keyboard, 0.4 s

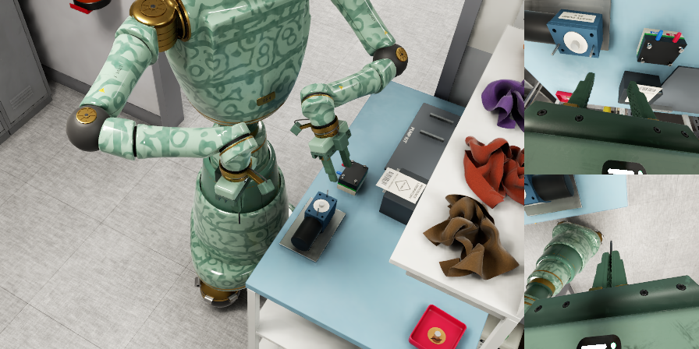R -45 1072 789, 0 100 0, -43 0 -90, 3. L 214 1149 960, 34 90 -27, 62 0 78, 54. Base. Camera 1296, 1 77 63, 100 -1 0

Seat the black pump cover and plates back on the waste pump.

R> x3 L> d50 f47 w57 i7 q7 j10 z49
